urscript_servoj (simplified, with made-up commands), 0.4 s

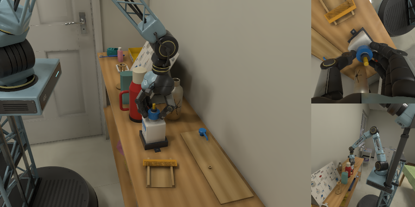R joints 41 30 36 118 -23 43 -138, 594 -101 148, -6 3 -100, -85 52 7, 41, tips 0 -30 175, 30 26 177, 0 34 178, -30 28 177. Torso joints 495. Base. Camera 500 -932 714, 10 84 -53, 100 -9 4
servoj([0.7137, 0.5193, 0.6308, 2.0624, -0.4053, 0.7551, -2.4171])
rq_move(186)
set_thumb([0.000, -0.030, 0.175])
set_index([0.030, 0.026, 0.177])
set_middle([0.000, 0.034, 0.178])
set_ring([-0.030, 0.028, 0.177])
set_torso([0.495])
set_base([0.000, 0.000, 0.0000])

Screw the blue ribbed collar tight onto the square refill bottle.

servoj([0.6114, 0.4684, 0.4712, 2.0858, -0.2334, 0.6809, -1.8468])
rq_move(211)
set_thumb([0.000, -0.018, 0.172])
set_index([0.030, 0.022, 0.176])
set_middle([0.000, 0.019, 0.176])
set_ring([-0.030, 0.023, 0.177])
set_base([0.000, 0.000, -0.0002])
